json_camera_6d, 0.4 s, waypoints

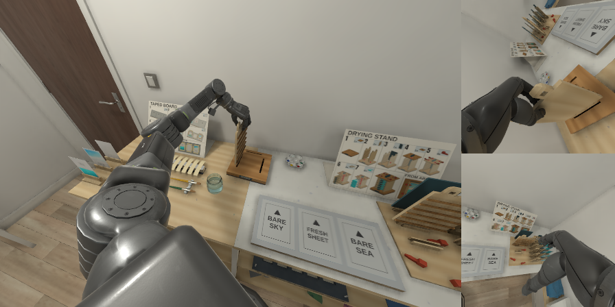R 494 -24 88, 0 75 67, 71 -47 52, 96, tips 15 -12 123, 21 106 124, 4 106 125, -13 107 122, -28 104 102. L 57 -134 774, 15 52 84, -94 -19 29, 4, tips 15 -35 124, 24 -54 125, 6 -55 125, -10 -43 56, -22 -42 51. Base. Head 46 42. Camera 671, 0 -74 -67
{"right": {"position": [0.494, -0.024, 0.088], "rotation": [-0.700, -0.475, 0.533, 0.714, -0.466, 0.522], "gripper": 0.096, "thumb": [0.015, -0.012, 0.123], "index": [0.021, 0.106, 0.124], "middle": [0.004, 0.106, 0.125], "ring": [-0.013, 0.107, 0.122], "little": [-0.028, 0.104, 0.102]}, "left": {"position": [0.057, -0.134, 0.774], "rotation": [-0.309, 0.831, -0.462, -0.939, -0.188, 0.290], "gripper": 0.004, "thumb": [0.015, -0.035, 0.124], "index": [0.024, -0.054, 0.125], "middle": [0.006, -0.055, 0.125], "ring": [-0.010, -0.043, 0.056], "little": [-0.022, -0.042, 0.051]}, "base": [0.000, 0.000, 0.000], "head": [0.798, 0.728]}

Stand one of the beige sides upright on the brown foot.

{"right": {"position": [0.494, -0.024, 0.088], "rotation": [-0.700, -0.474, 0.534, 0.714, -0.467, 0.522], "gripper": 0.096, "thumb": [0.015, -0.012, 0.123], "index": [0.021, 0.106, 0.124], "middle": [0.004, 0.106, 0.125], "ring": [-0.013, 0.107, 0.122], "little": [-0.028, 0.104, 0.102]}, "left": {"position": [0.057, -0.129, 0.778], "rotation": [-0.310, 0.831, -0.461, -0.938, -0.189, 0.289], "gripper": 0.000, "thumb": [0.017, -0.050, 0.119], "index": [0.022, -0.047, 0.122], "middle": [0.005, -0.048, 0.122], "ring": [-0.010, -0.043, 0.056], "little": [-0.021, -0.042, 0.051]}, "base": [0.000, 0.000, 0.000], "head": [0.795, 0.728]}
